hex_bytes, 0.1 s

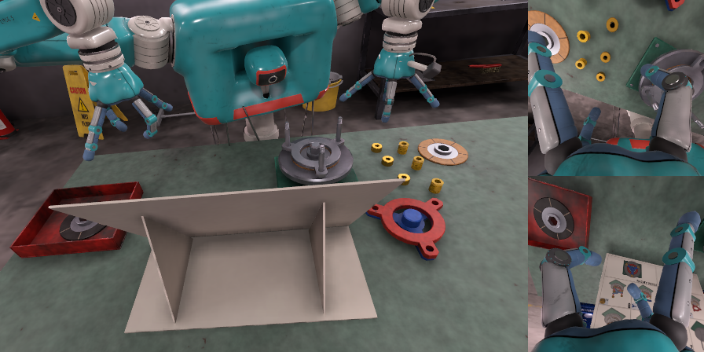R -266 266 465, 0 100 0, 88 0 -48, 53, tips 0 -33 113, 92 0 112, 0 33 114, -96 0 108. L 252 321 599, 0 100 1, -32 1 -95, 81, tips 0 51 123, 97 0 108, 0 -44 122, -96 0 108. Base. Camera 490, -6 64 76, 100 9 0

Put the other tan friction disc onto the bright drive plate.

8008008008008008009458008008008008008008008008008008008009147628677F17F28458048007E47FA80080080080083C7C0800800800800800800
